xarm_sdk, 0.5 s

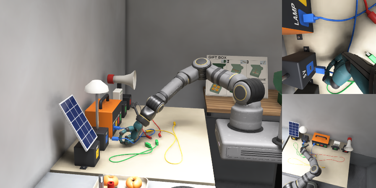R 592 111 39, 77 60 -22, -10 -22 -97, 0, tips 15 30 91, 16 44 93, 5 38 53. Base. Camera 338 1408 579, 12 -96 -25, -99 -13 1
arm.set_servo_cartesian([592.1, 111.2, 39.4, -102.6, -5.9, -50.6])
arm.set_gripper_position(0)
arm.move_thumb(14.6, 30.3, 91.1)
arm.move_index(15.8, 44.4, 92.8)
arm.move_middle(5.4, 37.6, 52.7)
base.move(0.0, 0.0, 0.0)

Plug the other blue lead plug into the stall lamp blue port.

arm.set_servo_cartesian([595.2, 113.9, 36.2, -102.6, -5.9, -50.6])
arm.set_gripper_position(5)
arm.move_thumb(16.6, 42.8, 83.6)
arm.move_index(18.7, 31.4, 83.3)
arm.move_middle(5.4, 37.7, 52.6)
base.move(0.1, 0.0, 0.0)
